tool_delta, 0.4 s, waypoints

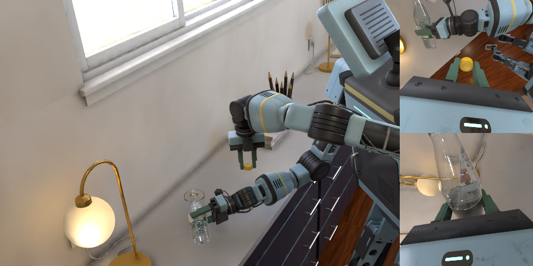R -123 991 1197, -93 10 -35, -1 95 32, 59. L 78 773 1194, 0 100 0, 100 0 4, 30. Camera 1079, -5 47 88, 99 11 0

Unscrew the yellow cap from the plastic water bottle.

R500491500503501511494 L500500500500500500486
